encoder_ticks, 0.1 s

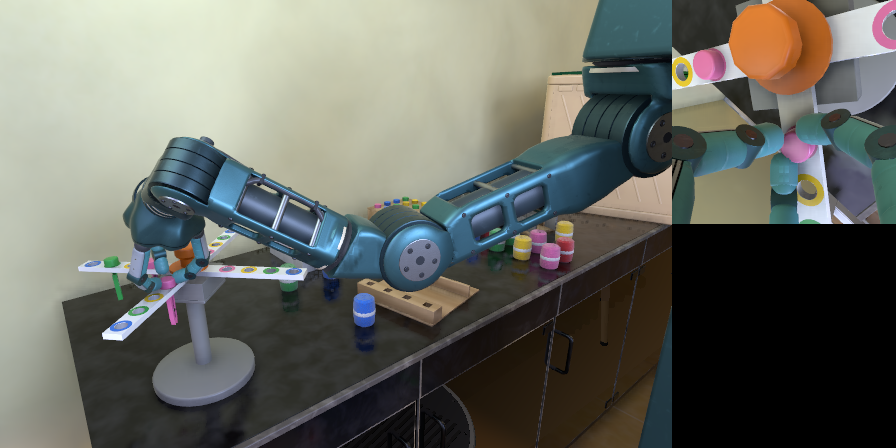R joints -81 64 59 -60 -84 -129, 337 594 216, 46 11 -88, -86 -20 -48, 14, tips 0 -9 147, 16 9 151, -16 9 151. Torso joints 457. Base. Camera -291 598 475, 87 -39 -32, -42 -91 -4
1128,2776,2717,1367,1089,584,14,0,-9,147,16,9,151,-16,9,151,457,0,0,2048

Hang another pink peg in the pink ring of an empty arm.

1128,2776,2713,1367,1090,587,33,0,-25,153,22,13,153,-22,13,153,457,0,0,2048
